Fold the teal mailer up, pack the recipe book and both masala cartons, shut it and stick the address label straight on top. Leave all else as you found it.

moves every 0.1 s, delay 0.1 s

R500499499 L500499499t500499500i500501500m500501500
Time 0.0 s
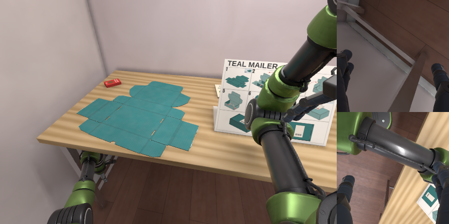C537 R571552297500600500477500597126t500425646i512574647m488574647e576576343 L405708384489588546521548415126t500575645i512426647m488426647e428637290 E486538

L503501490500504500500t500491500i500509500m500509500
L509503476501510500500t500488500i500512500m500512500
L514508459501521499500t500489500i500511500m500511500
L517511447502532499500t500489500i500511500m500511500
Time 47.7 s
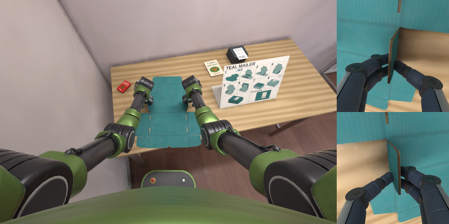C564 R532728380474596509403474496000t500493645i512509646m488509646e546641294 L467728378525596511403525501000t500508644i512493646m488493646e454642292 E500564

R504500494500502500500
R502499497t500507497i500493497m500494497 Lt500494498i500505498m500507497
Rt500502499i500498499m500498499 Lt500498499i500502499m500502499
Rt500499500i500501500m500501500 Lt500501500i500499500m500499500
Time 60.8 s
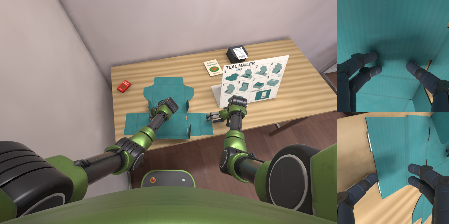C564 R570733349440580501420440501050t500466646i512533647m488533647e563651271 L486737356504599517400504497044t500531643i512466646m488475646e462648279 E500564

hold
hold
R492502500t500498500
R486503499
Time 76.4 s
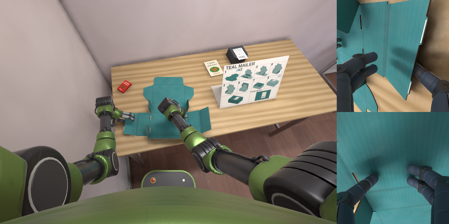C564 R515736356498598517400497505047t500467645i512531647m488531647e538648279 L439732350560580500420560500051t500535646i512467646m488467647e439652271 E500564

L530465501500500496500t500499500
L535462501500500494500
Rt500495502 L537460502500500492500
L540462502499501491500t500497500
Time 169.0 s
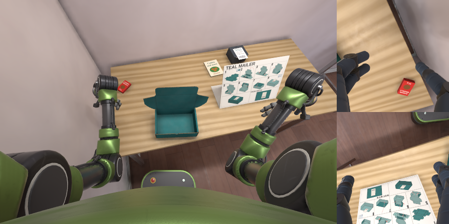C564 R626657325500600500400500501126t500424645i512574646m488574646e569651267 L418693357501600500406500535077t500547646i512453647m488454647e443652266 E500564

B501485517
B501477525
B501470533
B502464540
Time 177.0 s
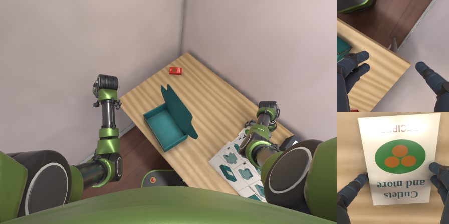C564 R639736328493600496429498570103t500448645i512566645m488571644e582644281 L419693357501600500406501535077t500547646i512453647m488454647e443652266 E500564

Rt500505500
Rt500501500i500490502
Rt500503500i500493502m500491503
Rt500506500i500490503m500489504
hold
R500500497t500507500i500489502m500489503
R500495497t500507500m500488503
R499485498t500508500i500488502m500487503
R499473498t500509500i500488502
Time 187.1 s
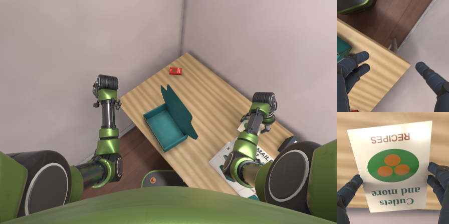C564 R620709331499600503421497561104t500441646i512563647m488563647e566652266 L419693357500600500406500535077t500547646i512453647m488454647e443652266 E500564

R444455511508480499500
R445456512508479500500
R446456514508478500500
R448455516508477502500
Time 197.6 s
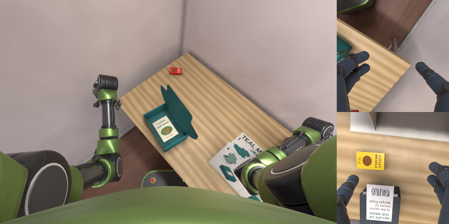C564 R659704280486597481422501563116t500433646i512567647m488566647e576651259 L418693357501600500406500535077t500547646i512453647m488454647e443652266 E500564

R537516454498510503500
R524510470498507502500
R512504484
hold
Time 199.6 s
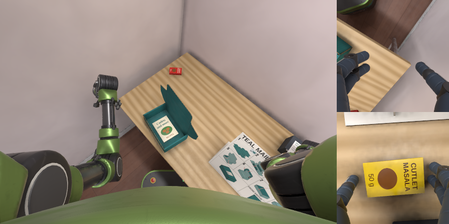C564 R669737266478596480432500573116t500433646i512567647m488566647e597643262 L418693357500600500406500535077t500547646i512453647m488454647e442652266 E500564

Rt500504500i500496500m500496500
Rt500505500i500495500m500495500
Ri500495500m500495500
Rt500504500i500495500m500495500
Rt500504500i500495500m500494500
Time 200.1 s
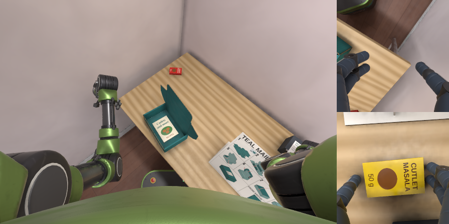C564 R669737266479596480432500573106t500438646i512561647m488562646e598643262 L418693357500600500406500535077t500547646i512453647m488454647e442652266 E500564

Rt500504500i500495500m500494500
Rt500504500i500495500m500494500
Rt500505500i500495500m500494501
Ri500495500m500493501
Rt500505500i500495500
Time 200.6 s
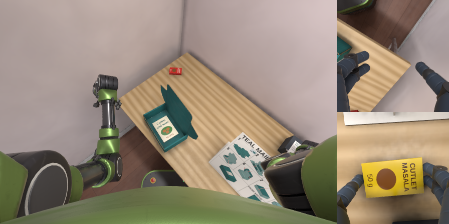C564 R669737266478596480432500573095t500444646i512555647m488557646e598643262 L418693357500600500406500535077t500547646i512453647m488454647e443652266 E500564

Rt500499500i500499500
Rt500499500m500495500
Rm500495500
Rm500494500
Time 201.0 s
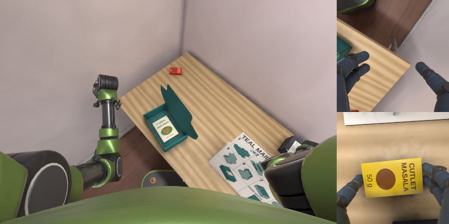C564 R669737266478596481432499573094t500443646i512554647m488554646e598643262 L418693357501600500406500535077t500547646i512453647m488454647e443652266 E500564

Rm500494500
Rt500503500i500497500m500497500
Rt500507501i500495501m500495501
Rt500511501i500492501m500493501
R499499499m500492501
R499494499i500492500m500491501
R499487499
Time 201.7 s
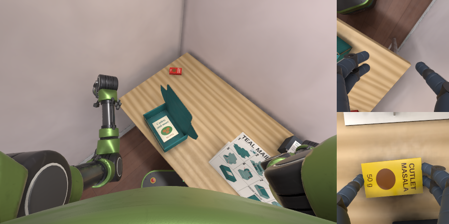C564 R669736266478596480432499573090t500446646i512553647m488553646e598643262 L418693357500600500406500535077t500547646i512453647m488454647e442652266 E500564

R500476499
R499468499
R499473499
hold
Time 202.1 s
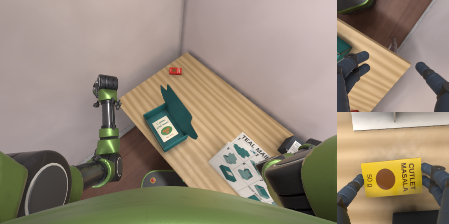C564 R669729266479596480432500573089t500445646i512552647m488552647e594645261 L418693357500600500406500535077t500547646i512453647m488454647e442652266 E500564

hold
hold
hold
hold
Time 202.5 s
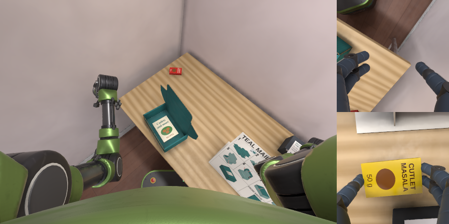C564 R669727266479596480432500573089t500445646i512552647m488552647e592645260 L418693357500600500406500535077t500547646i512453647m488454647e442652266 E500564

hold
R498498499
hold
hold
hold
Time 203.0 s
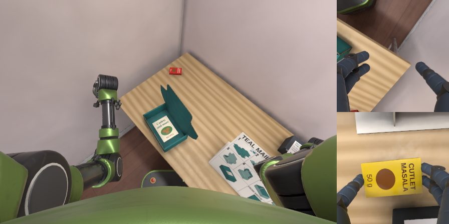C564 R669727266479596480432500573089t500445646i512552647m488552647e592646260 L418693357500600500406500535077t500547646i512453647m488454647e442652266 E500564

R486492506497500507500
R473485514494500513500
R461478526492499519500
R453475534491498520500
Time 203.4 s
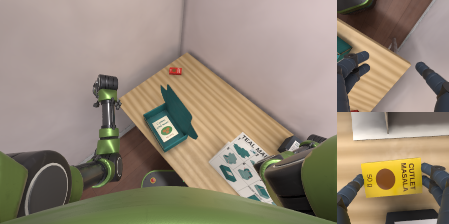C564 R664724268471593476432497573089t500445646i512552647m488552647e592645262 L418693357500600500406500535077t500547646i512453647m488454647e442652266 E500564

R451474542492495518500
R453473546493491514500
R456473551496486508500
R458473554498482503500
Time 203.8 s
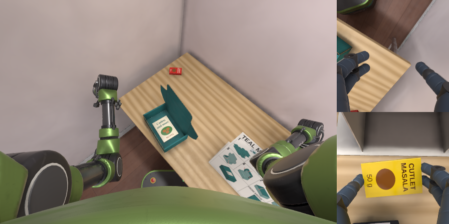C564 R648715282456583466428490569089t500445646i512552647m488552647e590645267 L418693357500600500406500535077t500547646i512453647m488454647e442652266 E500564

R459473556501478498500
R460473556503474494500
R458475555505470491500
R455476554507467490500
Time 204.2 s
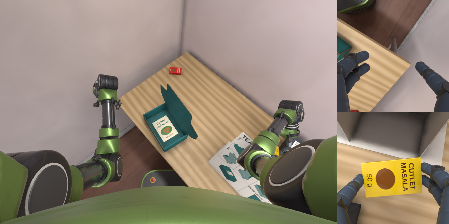C564 R635707301469584456412492547089t500445646i512552647m488552647e580648271 L418693357500600500406500535077t500547646i512453647m488454647e442652266 E500564

R450478549508463490500
R446479544509461490500
R440482535508460493500
R435485526506461495500
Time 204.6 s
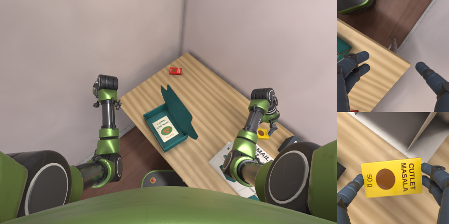C564 R622700316495590456401501511089t500445646i512552647m488552647e566652266 L419693357500600500406500535077t500547646i512453647m488454647e443652266 E500564

R431487516504463498500
R429489508502465501500
R428490499500467503500
R429491491499469504500
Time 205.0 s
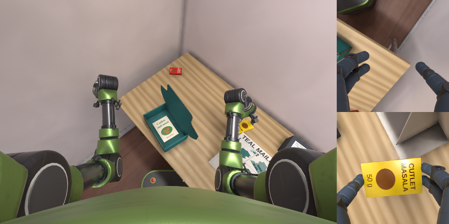C564 R597695324519592465407505463089t500445646i512552647m488552647e557654254 L419693357501600500406500535077t500547646i512453647m488454647e443652266 E500564

R432490481499471505500
R435489472500474506500
R441488462501478506500
R448486453501481506500
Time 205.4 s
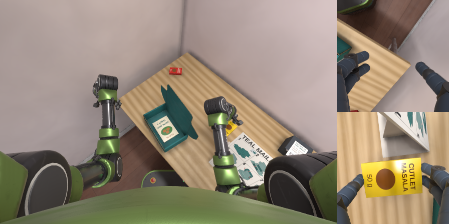C564 R574692318526592472424501435089t500445646i512552647m488552647e556654240 L419693357501600500406500535077t500547646i512453647m488454647e443652266 E500564

R456485445502485506500
R464484441503488505500
R472486444503492505500
R480488453503495504500
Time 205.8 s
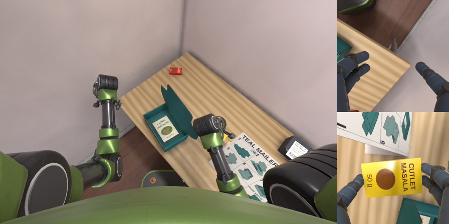C564 R559687301526595480438500422089t500445646i512552647m488552647e564651222 L419693357501600500406501535077t500547646i512453647m488454647e443652266 E500564

R488492469
hold
R498499495500500501500
hold
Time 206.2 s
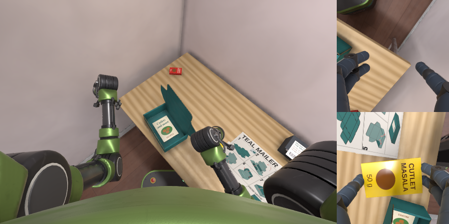C564 R555684292524596483440501420089t500445646i512552647m488552647e574647214 L419693358501600500406500535077t500547646i512453647m488454647e443652267 E500564

hold
hold
hold
hold
R500500498
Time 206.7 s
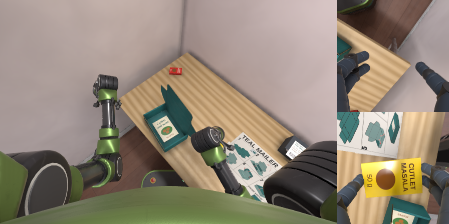C564 R555684292523596483440500420089t500445646i512552647m488552647e574646214 L419693358501600500406500535077t500547646i512453647m488454647e443652266 E500564

hold
hold
R500500499
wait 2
B500501498
B500505492
B501512484
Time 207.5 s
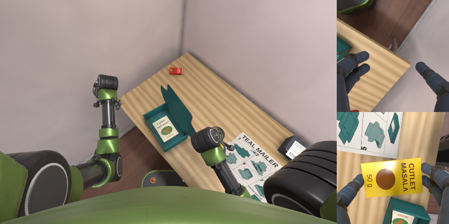C564 R555685292523596483440500420089t500445646i512552647m488552647e574646214 L419693358501600500406500535077t500547646i512453647m488454647e443652266 E500564

B502518475
B503524466
B504529458
B504534450
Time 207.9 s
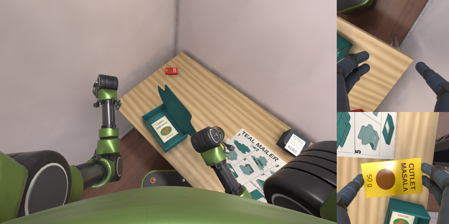C564 R555685292523596483440500420089t500445646i512552647m488552647e573646214 L418693358500600500406500535077t500547646i512453647m488454647e442652267 E500564

B505539443
B506543437
B507547432
B508550427
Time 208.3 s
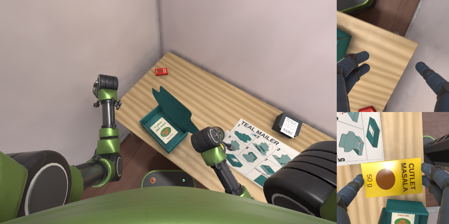C564 R555685292523596483440500420089t500445646i512552647m488552647e574646214 L418693358500600500406500535077t500547646i512453647m488454647e442652267 E500564

B508553423
B508554420
B509556418
B510557417
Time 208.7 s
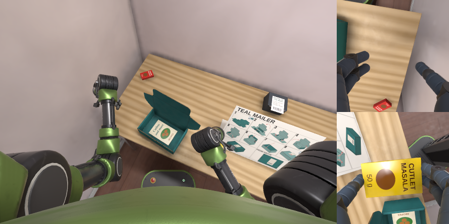C564 R555685292523596483440500420089t500445646i512552647m488552647e574646214 L419693358501600500406500535077t500547646i512453647m488454647e443652267 E500564

B509557417
B509556418
B509555420
B508553423
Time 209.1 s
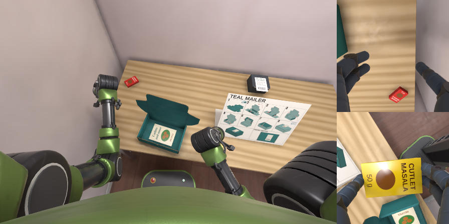C564 R555685292523596483440500420089t500445646i512552647m488552647e575646214 L419693358501600500406500535077t500547646i512453647m488454647e443652267 E500564

R501500500 B507550426
B507547430
B507544436
B506540442
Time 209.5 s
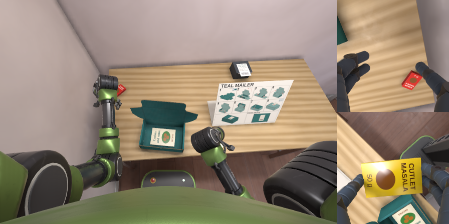C564 R555685292523596483440500420089t500445646i512552647m488552647e575646214 L419693358501600500406501535077t500547646i512453647m488454647e443652267 E500564

B504535449
B503530456
B503524464
B502519473
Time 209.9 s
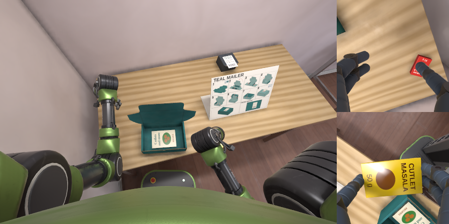C564 R556685292523596483440500420089t500445646i512552647m488552647e574646212 L419693357501600500406501535077t500547646i512453647m488454647e443652267 E500564

B501513482
B501507490
hold
hold
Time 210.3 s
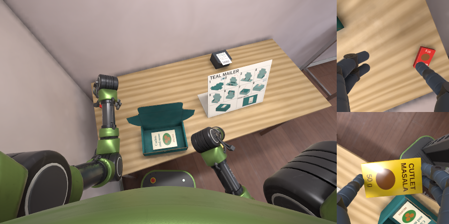C564 R556685292523596483440500420089t500445646i512552647m488552647e575646214 L419693358501600500406501535077t500547646i512453647m488454647e444652267 E500564

hold
hold
hold
hold
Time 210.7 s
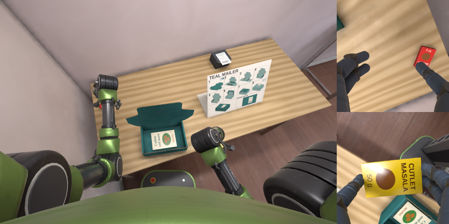C564 R555685292523596483440500420089t500445646i512552647m488552647e574646214 L418693357500600500406500535077t500547646i512453647m488454647e442652266 E500564

R487505506500497500500 L487508508502501499500
R475512513500493500500 L474516518504502498500
R460518521500488500500 L459524529507504497500
R452521525500483500500 L450528535509506496500
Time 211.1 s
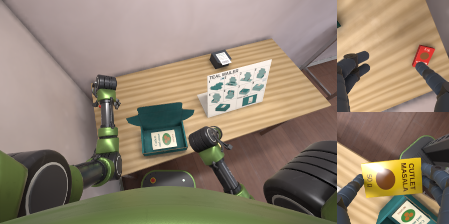C564 R552686294524596484443500418089t500445646i512552647m488552647e574647217 L415695360501600502407501536077t500547646i512453647m488454647e442652268 E500564

R446521527500480500500 L445531538511507495500
R445521528500477500500 L445533537512507495500
R444521528500476501500 L454534530512506496500
R445522528500475501500 L465532522510505497500
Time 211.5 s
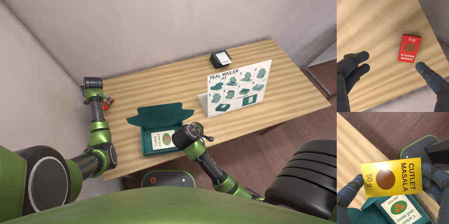C564 R535693302528595489462500408089t500445646i512552647m488552647e571652229 L399706372508599512410502543077t500547646i512453647m488454647e436649276 E500564

R446523527500475501500 L480522512
R448525527501474501500
R450530526501475501500
R455536523500477501500
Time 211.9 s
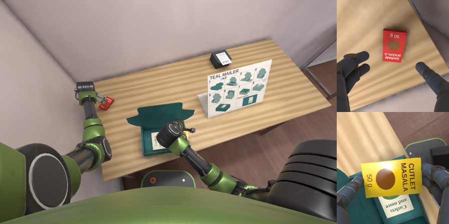C564 R517701312530595497490500401089t500445646i512552647m488552647e563654239 L390714379511597519412501547077t500547646i512453647m488454647e432647280 E500564

R468546517500483501500 L501499499
R481554510500489501500
R492556504501494501500
R498551500
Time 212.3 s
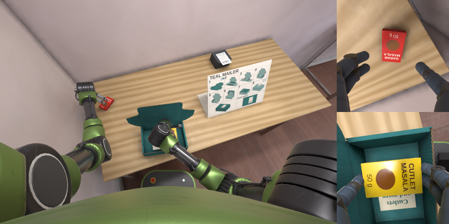C564 R505713319530595503511500401089t500445646i512552647m488552647e557654245 L390714379511597520412501547077t500547646i512453647m488454647e431647280 E500564

R501540499
R502528499500500501500
R502516499
hold
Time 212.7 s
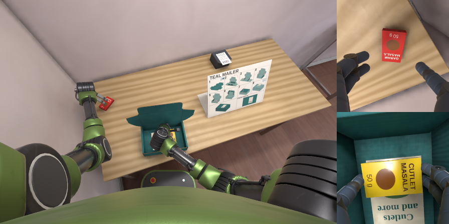C564 R504731320530595504514500401089t500445646i512552647m488552647e554654247 L390714379511597520412500547077t500547646i512453647m488454647e431647280 E500564

hold
hold
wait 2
L502498499
R501499500 L503498500
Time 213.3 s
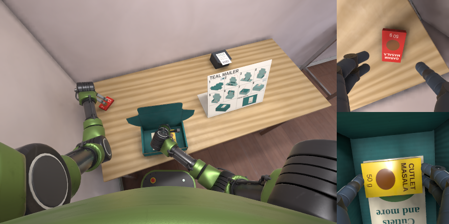C564 R504733320529596504514500401089t500445646i512552647m488552647e554654247 L390714379511597520412501547077t500547646i512453647m488454647e431647280 E500564

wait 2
L501499499
R501499499
hold
Rt500507500i500494500m500494500 L501500499
Rt500503500i500498500m500498500 L502506501
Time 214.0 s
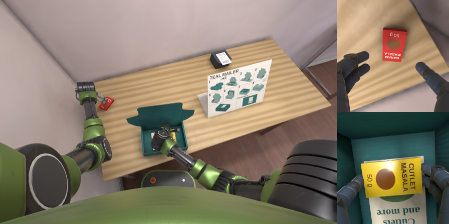C564 R504732320529596504514500401089t500445646i512552647m488552647e554654247 L390714379511597520412500547077t500547646i512453647m488454647e432647280 E500564

Rt500499500i500501500m500501500 L504514505
Rt500498500i500502500m500502500 L506522508499500501500
Rt500497500i500503500m500503500 L507528510
Rt500496500i500504500m500504500 L506533508
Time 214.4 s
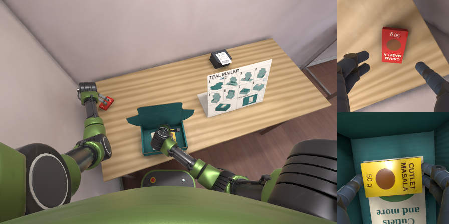C564 R504732320529596504514500401093t500444646i512553647m488554647e554654247 L391718381511598519412501547077t500547646i512453647m488454647e431646282 E500564

Rt500495500i500506500m500506500 L504534506
Rt500497500 L503532503
L502528501
Ri500502500 L502522499
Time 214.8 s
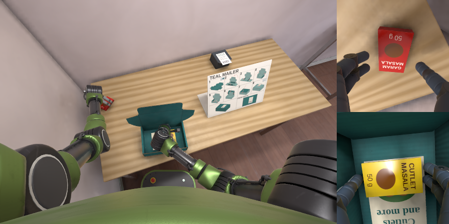C564 R504732320529596504514500401102t500439646i512559647m488559647e554654247 L392730383510598518412500547077t500547646i512453647m488454647e430643289 E500564

L501516498
L501508499
hold
hold
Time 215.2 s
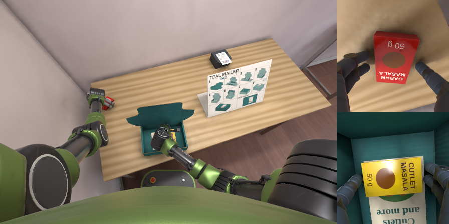C564 R504732320529596504514500401104t500439646i512560647m488560647e554654247 L393736383510598519412500547077t500547646i512453647m488454647e428641293 E500564

Lt500497500i500503500m500503500
Lt500496500i500505500m500505500
Lt500496500
Lt500496500i500505500m500505500
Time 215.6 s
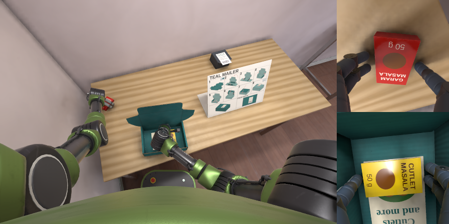C564 R504732320529596504514500401104t500439646i512560647m488560647e554654247 L393737383511598518412501547073t500545646i512454647m488456647e428640293 E500564

Lt500495500i500505500m500505500
Li500505500m500505500
Lt500495500i500501500m500505500
Lt500495500m500505500
Lt500495500m500505500
